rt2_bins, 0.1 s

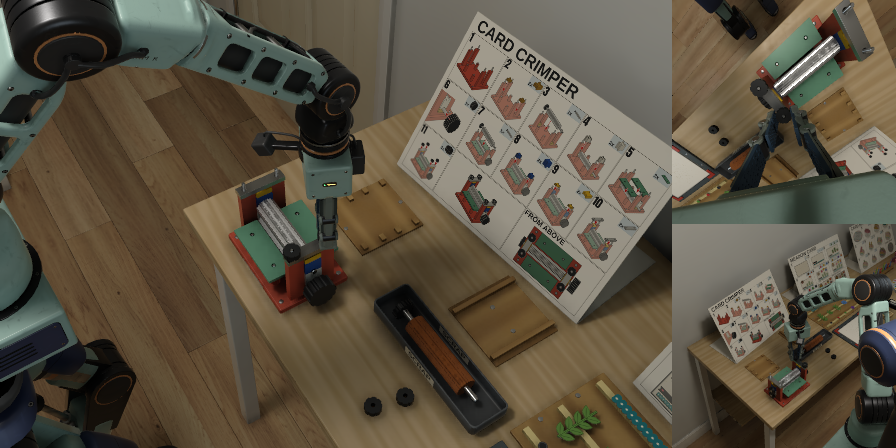R 475 -134 143, 1 0 -100, 44 90 0, 24. Base. Camera 63 -766 1104, 35 51 -78, 83 -56 1

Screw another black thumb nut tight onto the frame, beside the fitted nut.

0 128 128 128 128 128 104 255 128 128 128
